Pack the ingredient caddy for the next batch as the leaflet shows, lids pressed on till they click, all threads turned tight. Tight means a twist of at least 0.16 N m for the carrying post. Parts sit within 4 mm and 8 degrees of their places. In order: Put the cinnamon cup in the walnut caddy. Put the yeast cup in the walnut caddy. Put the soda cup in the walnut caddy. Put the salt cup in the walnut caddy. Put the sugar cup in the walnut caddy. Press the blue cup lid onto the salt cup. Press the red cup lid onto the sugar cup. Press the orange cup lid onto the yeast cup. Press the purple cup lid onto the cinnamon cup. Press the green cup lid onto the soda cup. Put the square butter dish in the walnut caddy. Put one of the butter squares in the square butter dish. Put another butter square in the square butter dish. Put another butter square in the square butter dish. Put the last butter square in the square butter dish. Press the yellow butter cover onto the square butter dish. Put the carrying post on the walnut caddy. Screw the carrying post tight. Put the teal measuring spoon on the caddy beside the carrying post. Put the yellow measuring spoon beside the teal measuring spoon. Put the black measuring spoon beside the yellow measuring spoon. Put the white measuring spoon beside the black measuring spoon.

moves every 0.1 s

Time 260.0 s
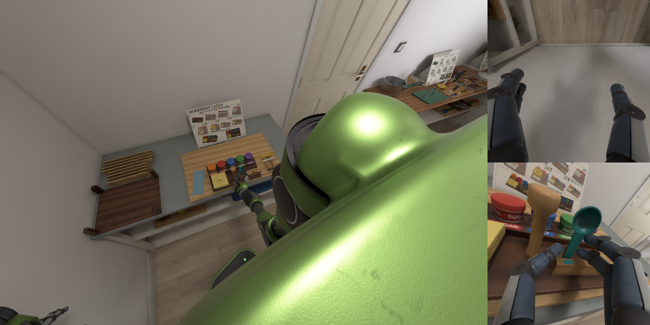C555 R499738392496516599588453511026t500482646i512531647m488518646e534657283 L344697207486599502525505403126t500575645i512426647m488426647e431654207 E455555

R501496494
R502492488499500501500
R506490483496503503500
R511489482492506505500
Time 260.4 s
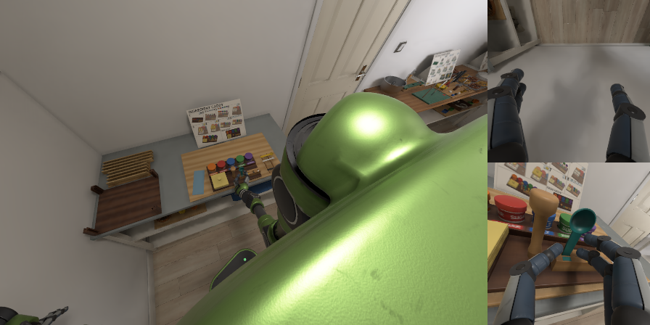C555 R500736389497519598589455511025t500483646i512531647m488518646e535657278 L344697206486599502525505403126t500575645i512426647m488426647e431654207 E455555

R518490483487510509500
R525491485482514512500
R530491488479517514500
R533492490477518514500
